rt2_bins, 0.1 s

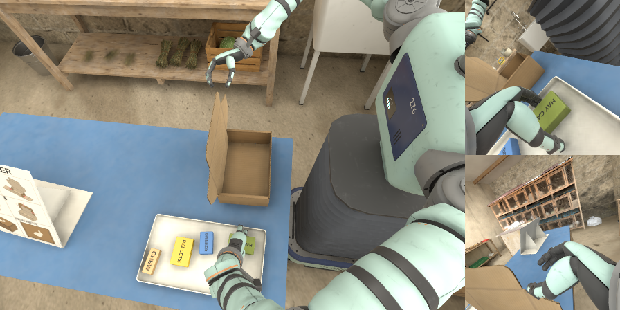R 512 -153 1065, 5 91 -41, 100 -7 -3, 35, tips 12 15 105, 18 63 105, 3 63 106. L 404 261 819, 0 0 -100, 6 100 0, 67, tips 13 1 105, 18 -79 105, 3 -79 105. Base. Camera 357 384 1616, 13 -47 -87, -99 -14 -7

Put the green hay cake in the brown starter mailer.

0 128 128 128 128 128 128 144 128 128 128 128 128 128 128 128 128 128 128 128 128 128 128 43 128 128 128 128 128 128 128 128 128 128 128 128
